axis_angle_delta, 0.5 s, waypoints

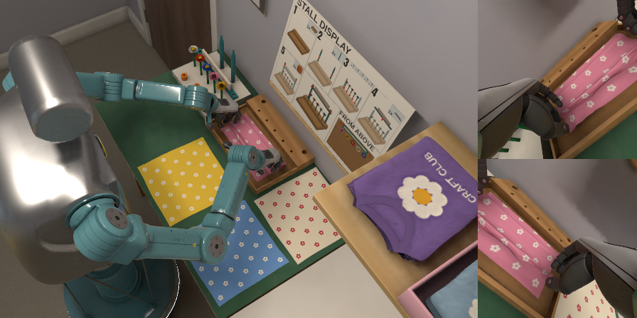R 591 -113 51, 0 0 -100, 100 1 0, 20, tips 16 29 124, 21 64 125, 4 65 125. L 580 114 46, 1 0 -100, -100 -1 -1, 19, tips 11 -22 124, 21 -71 126, 5 -40 118. Base. Camera 101 -702 1399, 28 43 -86, 85 -52 2

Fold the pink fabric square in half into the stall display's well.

right position: -0.2 0.7 -0.2; rotation: -0.01 -0.99 -0.11 4.3; gripper: 2.0; thumb: 0.0 0.0 0.0; index: 0.0 0.0 0.0; middle: 0.0 0.0 0.0
left position: 0.1 -0.7 0.3; rotation: -0.01 -1.00 0.01 4.3; gripper: 2.4; thumb: 0.4 -0.5 0.1; index: 0.0 0.5 0.0; middle: -0.1 -2.6 0.7
base: 0.0 0.0 0.0
